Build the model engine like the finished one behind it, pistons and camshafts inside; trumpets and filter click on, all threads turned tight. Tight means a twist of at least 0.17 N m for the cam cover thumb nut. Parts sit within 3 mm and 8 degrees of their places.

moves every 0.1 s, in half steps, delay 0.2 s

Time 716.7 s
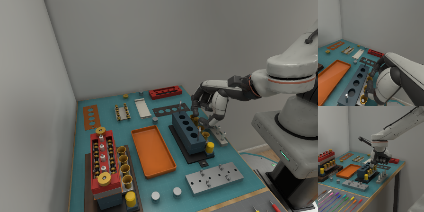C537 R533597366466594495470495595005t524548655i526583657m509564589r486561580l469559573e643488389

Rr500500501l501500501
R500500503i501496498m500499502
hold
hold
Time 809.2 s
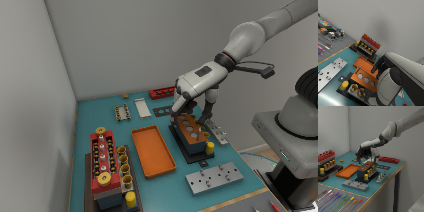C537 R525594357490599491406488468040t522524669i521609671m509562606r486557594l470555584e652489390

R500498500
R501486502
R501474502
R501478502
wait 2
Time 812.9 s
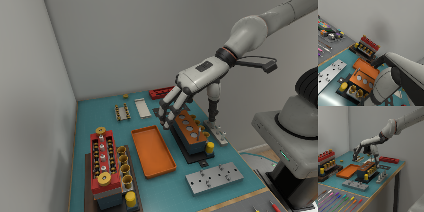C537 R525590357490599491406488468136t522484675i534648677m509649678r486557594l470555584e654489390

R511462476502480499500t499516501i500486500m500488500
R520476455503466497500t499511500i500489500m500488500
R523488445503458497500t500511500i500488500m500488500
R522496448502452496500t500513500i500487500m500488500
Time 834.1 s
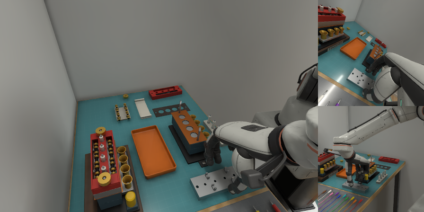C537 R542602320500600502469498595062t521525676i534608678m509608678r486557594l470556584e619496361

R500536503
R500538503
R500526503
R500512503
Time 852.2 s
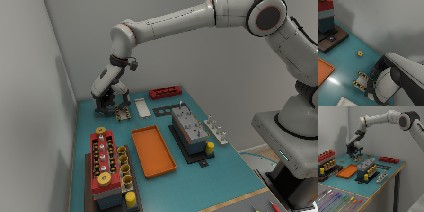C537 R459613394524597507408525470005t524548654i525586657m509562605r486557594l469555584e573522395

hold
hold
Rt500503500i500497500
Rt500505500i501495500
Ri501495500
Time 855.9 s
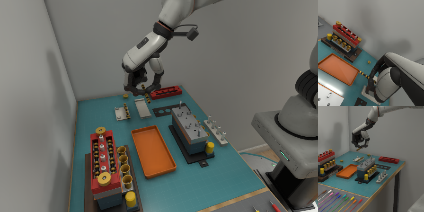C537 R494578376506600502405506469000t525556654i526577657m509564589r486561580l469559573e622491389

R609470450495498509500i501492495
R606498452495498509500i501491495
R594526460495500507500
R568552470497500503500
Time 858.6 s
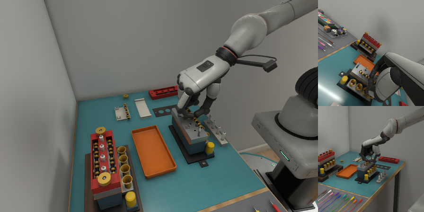C537 R527592361493600495407492465000t525556655i526577657m509564590r486561580l469559573e654489390

R501498502t500506497i501495497
hold
hold
hold
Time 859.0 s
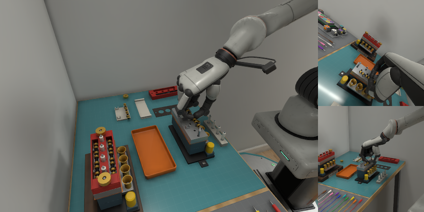C537 R527592361493600495407492465000t525556655i527577656m509564590r486561580l469559573e654489390

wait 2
Rt500503498i501497498
Rt500501500i500499500
Rt500499500i500501500
Rt500498500i500502500
Rt500497500i500503500
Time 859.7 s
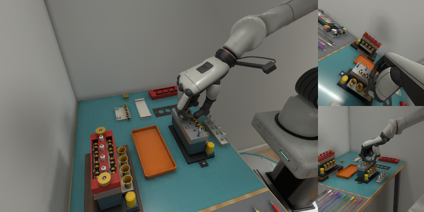C537 R527592361493600495407492465000t525555655i527577657m509564590r486561580l469559573e654489390

Rt500497500i500503500
Rt500494500i499506500m500498507r500497504l500499502
Rm500499508r500496506l501497508
Rm499500509r500498509l501498505
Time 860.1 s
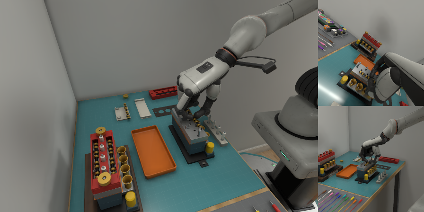C537 R527592361493600495407492465000t525552655i527581656m509564590r486561580l469559573e654489390

Rt499499500i499501500m499500508r500499506
Rm500498506r500500506l501500502
Rm500499504r500500503
R497488503r500500503l500500502
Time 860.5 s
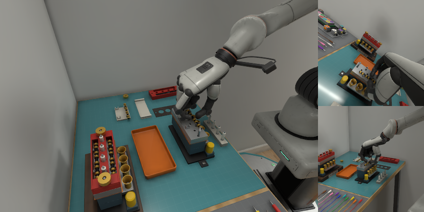C537 R527592361493600495407492465005t524548655i525586657m509562602r486557589l469556579e654489390

R492460506m500501502r500500502l500500502
R473442517l500500503
R439450537
R411470552502502499500l501500502
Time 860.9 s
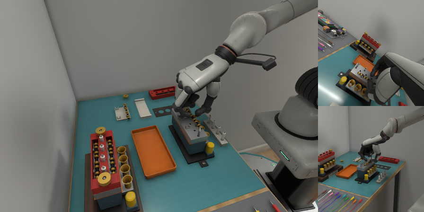C537 R525587362493600495407492465005t524548655i525586657m509561605r486557593l469556582e655489390

R399490560
R397504561501502502500
R397516561
R400524558503504503500
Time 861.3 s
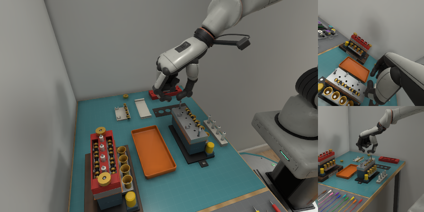C537 R506581373494600496406493466005t524548655i525586657m509562605r486557594l470556584e634488389

R400534558
R408542555
R414552553501504504500
R426556542
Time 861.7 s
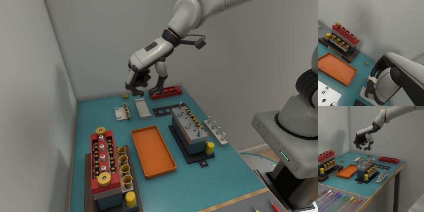C537 R483588386494600497406494467005t524548655i525586657m509562605r486557594l470556584e611494393

R444560533
R462560523
R479554512
R491538505
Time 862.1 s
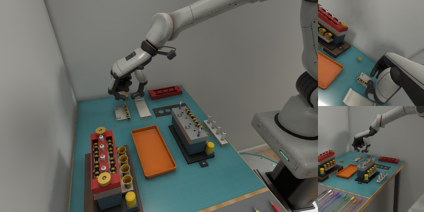C537 R469601395494600497405494468005t524548655i525586657m509562605r486557594l470556584e596502397

R500518500
hold
hold
hold
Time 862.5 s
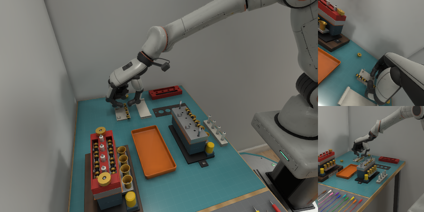C537 R466608396493600497405492469005t524548655i525586657m509562605r486557594l470556584e594503397

hold
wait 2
R504498499
hold
hold
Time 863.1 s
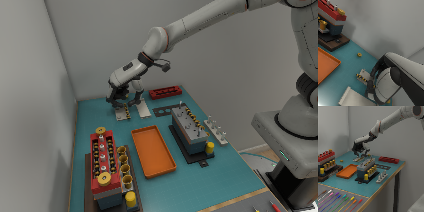C537 R467608396493600497405492469005t524548655i525586657m509562605r486557594l470556584e594503397

hold
R500512500
R501526502
R501530502
R501520502
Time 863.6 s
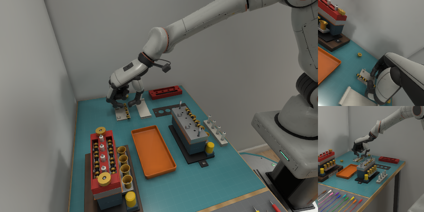C537 R467610396493600497405492469005t524548655i525586657m509562605r486557594l470556584e593504397

R502508499
hold
R503498500
hold
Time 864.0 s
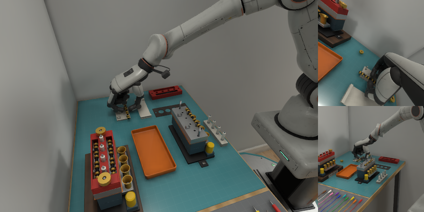C537 R467614396493600497405492469005t524548655i525586657m509562605r486557594l470556584e592505398

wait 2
Rt500505500i500495500
hold
Rt500504500i500495500
Rt500503500i500495500
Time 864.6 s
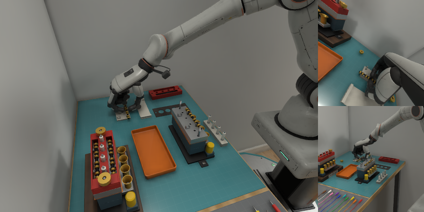C537 R467614396493600497405492469000t524551655i525582657m509562605r486557594l470556584e592505398

Rt500503500i501495500
Rt500503500i501494500
Rt500500499i500499499
Rt501502498i501497498m500500498r500500498l500500498
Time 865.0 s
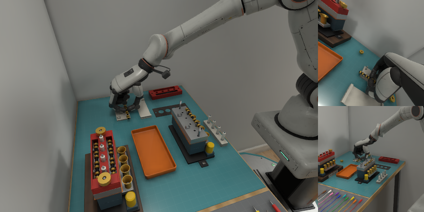C537 R467614396493600497405492469000t524554655i526577658m509562605r486557594l470556584e592505398

Rt501505496i501495496m500499495r500500496l500500496
Rt501506497r500500496l501500496
R502494499t501507497i501495498m500500495r500500496l501501496
R502490499m500500495r500500496l501501497
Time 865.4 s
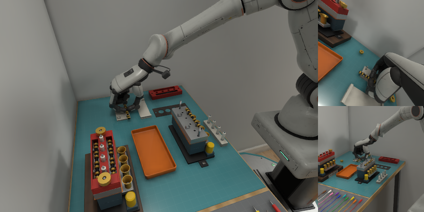C537 R467614396493600497405492469000t525554654i527576656m509561601r486557590l470556581e592505398

R500482500m500500496r500500496l500501497
R501476502m500500496r500501496l500501497
R509466495t500504498i500497499m500500496r499501496l500501497
R520454486502502499500t500503498i500498499m500500496r499501496l500501497
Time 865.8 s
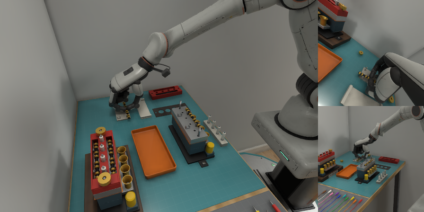C537 R467611396493600497405492469000t525555654i527576656m509561596r486557585l470558577e593504397

R540446470503500495500m500501497r499501497
R564440452504500489500t500504498i500497498m500502498r500502498l500501498
R580440440504500483500t500505498i500496498m500502498
R589440435505500481500t501506497r500502498
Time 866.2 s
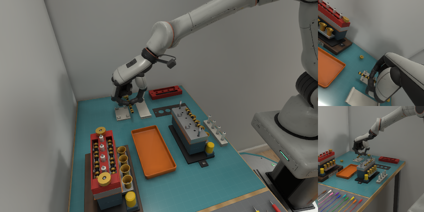C537 R475600390496600499405496469000t525555654i527576656m509562591r486559581l469559573e603498394

R590450434506500479500t501507497i501495498m500501499
R591456431508498478500t501508496i501494497
R594460428507498476500i501493496m500500499r499501499
R592468432505500478500t501508496
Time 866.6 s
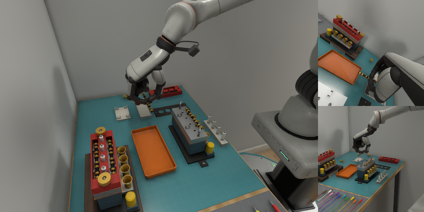C537 R495589375509599504405510470000t525555654i526576656m509564590r486560580l469559572e618492389

R584482439503500482500t501509496i501492496
R575494446503498487500
R561510458502498490500
R540526473501500492500
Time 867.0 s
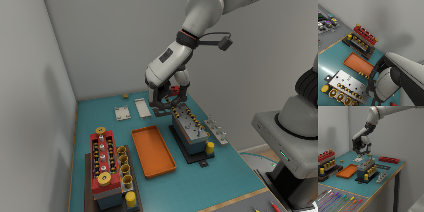C537 R514584362520598507407521470000t525555655i526576656m509564589r485561579l469559572e630489387

R520528486
R508514494
Rt501508496i501493497
R501498502t501505497i501495498
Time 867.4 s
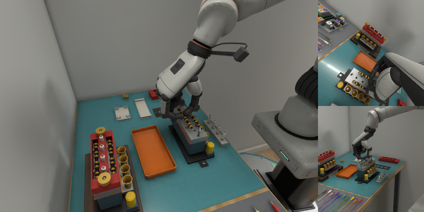C537 R519589358523597508408525470000t525555655i526576656m509564589r485561579l469559572e631489386

Rt501504498i501497499
Rm500500501
R501498502497500500500t500504498r500500501
R503498503490504498500
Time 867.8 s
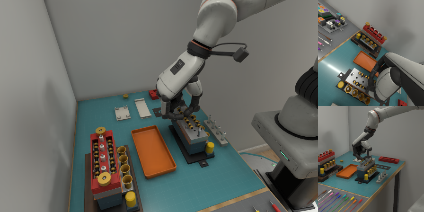C537 R519589358524597508408525470000t525555655i527576657m509564589r485561579l469559572e631489386

R502500506485508494500
R502504506489506496500
R501508502
R501510502
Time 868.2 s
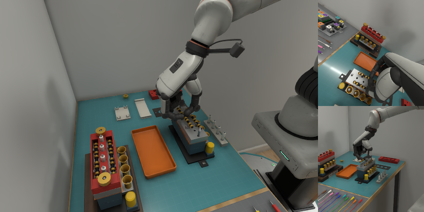C537 R520589358526596499407525472000t525555655i527576657m509564590r485561580l469559573e630489387

R501510502
R501508502
R500508500
R501508502
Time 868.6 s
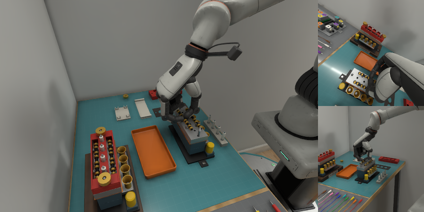C537 R520592358526596499407525472000t525555655i527576657m509564590r485561580l469559573e629489387

R503504500
R501498502t501506497i500496498
Rr500501499
hold
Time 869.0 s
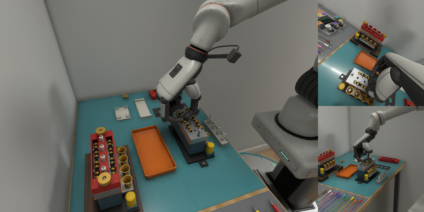C537 R520592358526596499407525472000t524555655i527576657m509564590r485561580l469559573e629489387

hold
Rm500500499
hold
Rt501505498
Rt500502499i500499499
Rt500499500i500501500m500500501
Ri500501500
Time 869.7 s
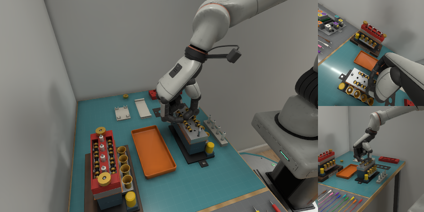C537 R520593358526596499407525472000t524555655i526576657m509564589r486561580l469559573e629489387

Rt500498500i500502500
Rt500497500i500503500
Rt500495500i499506500m500500502r500499501l500499501
Rt500495500i499507500m500499507r500497504l501497504
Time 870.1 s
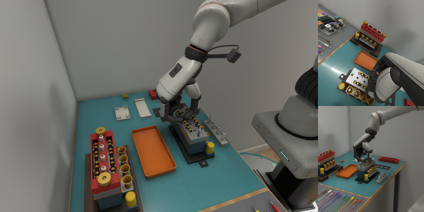C537 R520592358526596499407525472000t524553655i526578657m509564590r486561580l469559573e629489387

Rm500498510r500499504l500498504
Rm499499510r500498509l501498507
Rm500498506l501499506
Rm500500503r500500505l501500504
